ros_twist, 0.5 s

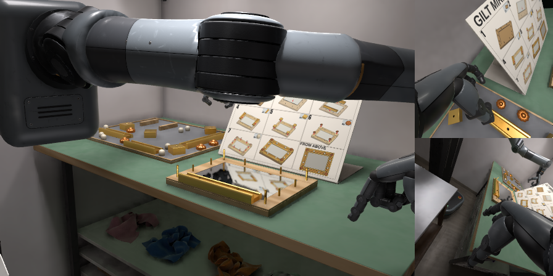R 456 -526 103, -2 1 -100, -10 100 1, 71, tips 17 -13 122, 29 105 124, 6 43 75, -13 40 67. L 708 324 144, -29 -19 -94, -92 34 22, 29, tips 17 -15 112, 27 -77 113, 6 -44 73, -13 -41 66. Base. Camera -112 -860 393, 53 81 -25, 84 -55 1

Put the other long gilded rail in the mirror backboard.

right_twist: {linear: {x: 0.000, y: 0.000, z: 0.000}, angular: {x: 0.00, y: 0.00, z: 0.00}}
right_gripper: {position: 0.070}
right_thumb: {thumb_x: 0.000, thumb_y: 0.000, thumb_z: 0.000}
right_index: {index_x: 0.000, index_y: 0.000, index_z: 0.000}
right_middle: {middle_x: 0.000, middle_y: 0.000, middle_z: 0.000}
right_ring: {ring_x: 0.000, ring_y: 0.000, ring_z: 0.000}
left_twist: {linear: {x: -0.004, y: 0.036, z: -0.012}, angular: {x: 0.33, y: -0.51, z: -0.75}}
left_gripper: {position: 0.033}
left_thumb: {thumb_x: 0.000, thumb_y: 0.013, thumb_z: -0.003}
left_index: {index_x: 0.002, index_y: -0.012, index_z: -0.002}
left_middle: {middle_x: 0.000, middle_y: 0.000, middle_z: 0.008}
left_ring: {ring_x: 0.000, ring_y: 0.001, ring_z: 0.007}
cmd_vel: {linear: {x: 0.000, y: 0.000}, angular: {z: 0.000}}
